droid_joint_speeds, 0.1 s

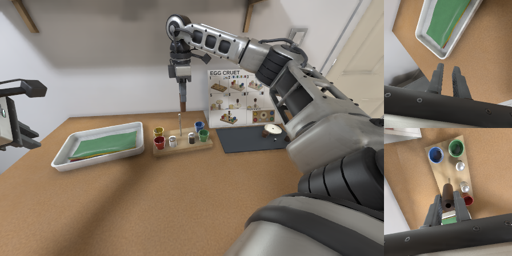R joints 105 46 -88 77 -83 105 -34, 510 -292 225, 0 0 -100, -91 41 0, 22. L joints 119 37 -107 104 -95 73 -21, 522 135 221, 50 0 -87, -87 0 -50, 18. Torso joints 346. Base. Head -35 38. Camera 111 -50 433, 64 -46 -61, -58 -81 0

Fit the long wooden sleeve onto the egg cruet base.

[-0.03, -0.11, 0.00, -0.05, -0.01, -0.04, 0.05, 0.85, 0.00, 0.00, 0.00, 0.00, 0.00, 0.00, 0.00, 0.84, 0.000, 0.000, 0.000, 0.00, 0.00, 0.00]
